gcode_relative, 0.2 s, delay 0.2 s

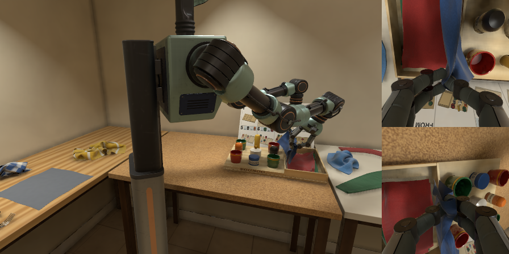R 553 7 138, -36 32 -88, -71 52 48, 0, tips 0 -5 146, 12 7 148, -12 8 148. L 663 158 154, 1 2 -100, -82 58 1, 0, tips 0 7 144, 12 -6 145, -12 -6 145. Base. Camera -149 -767 510, 26 93 -28, 96 -28 -2

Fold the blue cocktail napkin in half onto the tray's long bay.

T1 G91 G1 X0.0 Y0.0 Z0.0 A0.0 B0.0 C0.0 S0.4
